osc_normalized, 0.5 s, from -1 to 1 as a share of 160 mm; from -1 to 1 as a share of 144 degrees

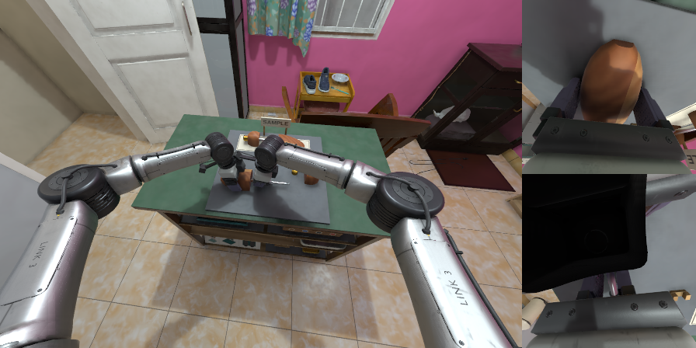R 577 57 40, 0 20 -98, 100 0 0, 22. L 583 139 31, 0 -25 -97, 100 -1 0, 83. Camera 231 8 597, 56 7 -83, 12 -99 0

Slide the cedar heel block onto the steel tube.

[0.007, -0.026, 0.090, -0.001, -0.001, -0.001, 0.05, 0.000, 0.000, 0.000, 0.000, 0.000, 0.000, 0.08]
